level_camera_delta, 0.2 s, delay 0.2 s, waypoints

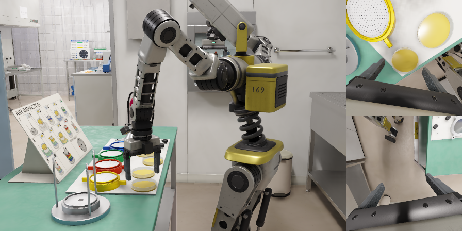R 200 124 1818, 0 100 0, -100 0 -7, 110. L -104 436 1116, 0 100 0, 82 0 57, 99. Base. Camera 496, 0 21 98, 100 1 0

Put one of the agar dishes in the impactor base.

R500500500 L501515501500500500500 B500500500
